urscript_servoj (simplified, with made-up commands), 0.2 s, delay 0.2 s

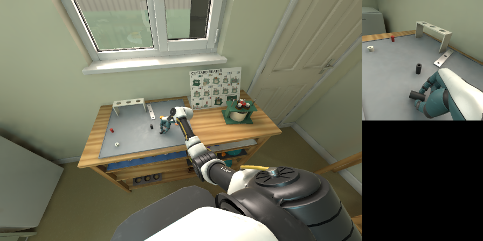R joints 28 5 73 39 -73 -12, 568 -138 882, -15 44 -89, 95 31 0, 6, tips 16 32 124, 16 60 125, 7 45 64, -10 42 57, -22 42 52. Torso joints 441. Base. Head -25 48. Camera 64 -37 1542, 60 -28 -74, -42 -91 0
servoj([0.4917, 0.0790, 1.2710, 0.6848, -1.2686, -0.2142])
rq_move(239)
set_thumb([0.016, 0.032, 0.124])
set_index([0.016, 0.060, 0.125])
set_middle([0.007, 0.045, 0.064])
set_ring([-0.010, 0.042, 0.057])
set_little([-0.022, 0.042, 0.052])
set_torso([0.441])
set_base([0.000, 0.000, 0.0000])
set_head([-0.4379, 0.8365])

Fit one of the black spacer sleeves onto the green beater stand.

servoj([0.3350, 0.0520, 1.5260, 0.6429, -1.3402, -0.1390])
rq_move(255)
set_thumb([0.017, 0.038, 0.122])
set_index([0.016, 0.055, 0.124])
set_middle([0.007, 0.045, 0.065])
set_ring([-0.010, 0.042, 0.058])
set_base([0.000, 0.000, -0.0003])
